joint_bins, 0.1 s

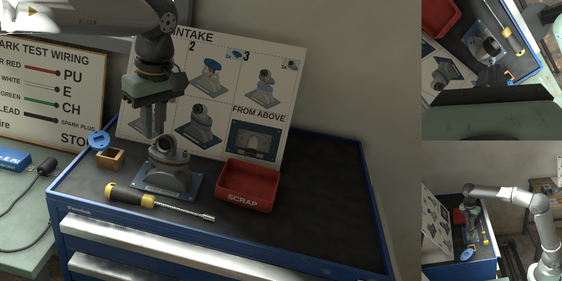R joints 8 14 -26 87 6 80 91, 461 -239 131, 0 0 -100, -80 59 0, 17. Torso joints 431. Camera -94 -447 522, 81 13 -57, 23 -97 11

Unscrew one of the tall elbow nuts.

128 129 128 132 128 123 128 40 128
